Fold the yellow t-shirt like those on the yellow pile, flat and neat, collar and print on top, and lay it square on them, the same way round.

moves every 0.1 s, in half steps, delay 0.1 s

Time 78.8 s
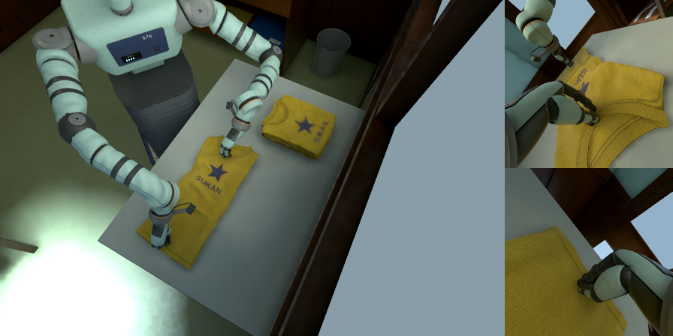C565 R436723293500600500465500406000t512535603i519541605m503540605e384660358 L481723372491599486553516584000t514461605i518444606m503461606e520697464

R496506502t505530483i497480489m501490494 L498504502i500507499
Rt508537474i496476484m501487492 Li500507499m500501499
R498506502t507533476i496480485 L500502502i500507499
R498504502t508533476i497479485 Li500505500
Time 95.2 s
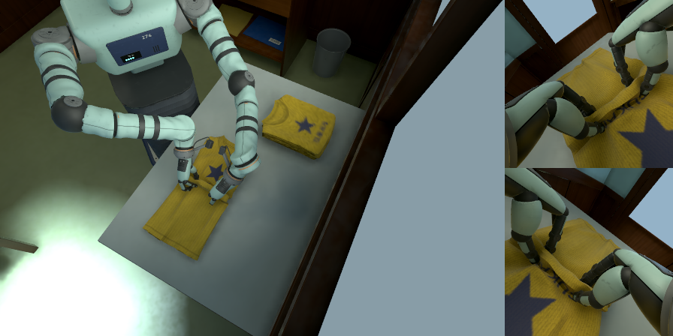C565 R454722341523596487462496407011t513521605i518541605m504550605e388647360 L471722332477597511556504583009t513478605i518459605m504453605e494682417

Rt504540480i497475485m500488494 Lt502471489i497518491m500506496
Rt506542475i496472482m500487494 Lt505458477i495526483m500511493
R498504500t506542475i496471481 Lt506455473i494529480m501512493
Rt506542474i496471480m501492496 Lm501509495
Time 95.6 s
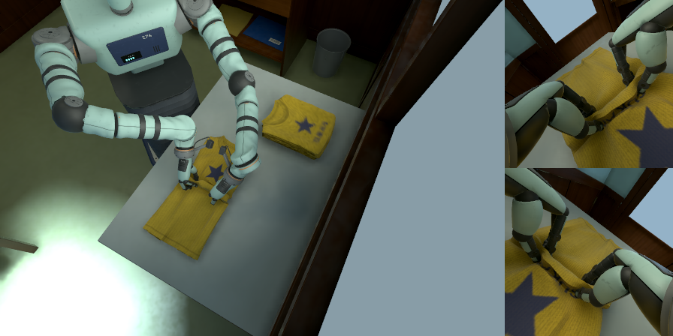C565 R454723342523596487462496407002t513527604i518541605m503543602e388647360 L472723332477597512556504583003t513474605i518459605m502458602e494682417

Ri495470480m501491496
Rt506542474 Lt506456473m502509496
hold
Rt506543473m502490495 Lm500510495
